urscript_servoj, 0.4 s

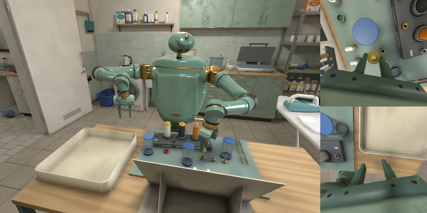R joints 101 61 -92 121 128 -110 76, 407 -264 1046, 1 0 -100, 34 -94 1, 45. L joints 76 35 -68 87 119 -116 -28, 524 182 979, -4 -13 -99, -91 42 -2, 34. Torso joints 354. Base. Camera 1211 116 1479, -90 -19 -40, -21 98 0
servoj([1.7606, 1.0600, -1.5972, 2.1146, 2.2388, -1.9266, 1.3293]) # right
rq_move(151) # right
servoj([1.3325, 0.6136, -1.1951, 1.5119, 2.0702, -2.0268, -0.4873]) # left
rq_move(176) # left
set_torso([0.354])
set_base([0.000, 0.000, 0.0000])

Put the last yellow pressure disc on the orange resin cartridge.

servoj([1.4305, 0.7306, -1.2667, 1.8909, 2.2258, -2.0443, -0.1817]) # left
rq_move(186) # left
set_base([0.000, 0.000, -0.0002])
